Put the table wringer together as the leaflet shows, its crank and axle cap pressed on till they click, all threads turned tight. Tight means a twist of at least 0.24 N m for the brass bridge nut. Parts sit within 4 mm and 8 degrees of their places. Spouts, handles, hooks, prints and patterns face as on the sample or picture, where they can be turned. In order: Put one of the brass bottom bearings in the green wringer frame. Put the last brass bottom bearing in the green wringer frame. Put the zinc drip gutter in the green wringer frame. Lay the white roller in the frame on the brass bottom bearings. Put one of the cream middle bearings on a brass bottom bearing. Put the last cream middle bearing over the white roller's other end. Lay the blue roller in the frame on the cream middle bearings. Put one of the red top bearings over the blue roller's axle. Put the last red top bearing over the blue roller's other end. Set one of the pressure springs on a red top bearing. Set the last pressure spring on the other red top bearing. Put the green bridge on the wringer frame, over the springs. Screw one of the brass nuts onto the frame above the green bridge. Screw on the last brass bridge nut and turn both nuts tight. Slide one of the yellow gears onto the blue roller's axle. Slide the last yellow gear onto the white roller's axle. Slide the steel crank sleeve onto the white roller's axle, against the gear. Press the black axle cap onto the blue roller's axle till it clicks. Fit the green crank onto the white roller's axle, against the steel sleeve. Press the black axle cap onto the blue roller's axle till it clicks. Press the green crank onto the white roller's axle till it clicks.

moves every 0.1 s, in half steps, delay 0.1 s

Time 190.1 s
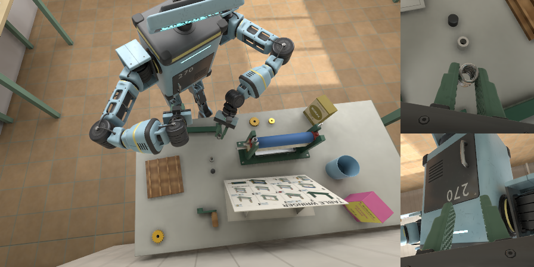C568 R469691361490555583401499489033e401681324 L524735343474574438408500539021e592677429

L598450524501476501500e540466565
L600450517500476500500e533470564
L602450511500476500500e527472561
L605450508500476500500e524474562
L605458505500476500500e520480555
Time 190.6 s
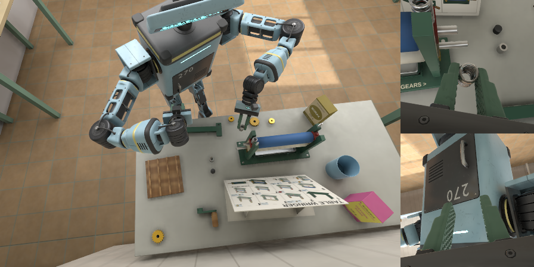C568 R469691361490555583401499489033e401681324 L552722347488574434401499517021e601669447

L606456501497476500500
L609460498497476500500
L607460494497476500500
L607462491497476500500
L610466488496478499500e503490520
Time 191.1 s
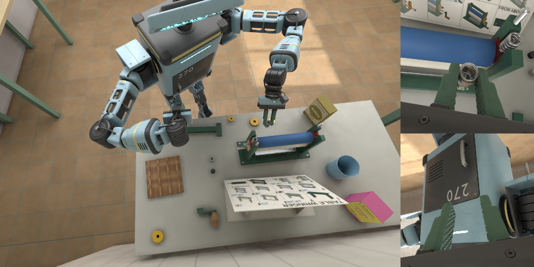C568 R469691361490555583401499489033e401681324 L581710347503572431400499495021e604667458

L610470485499486499500
L608472484
L608474481
L610478480500500497500
L607480480501500496500
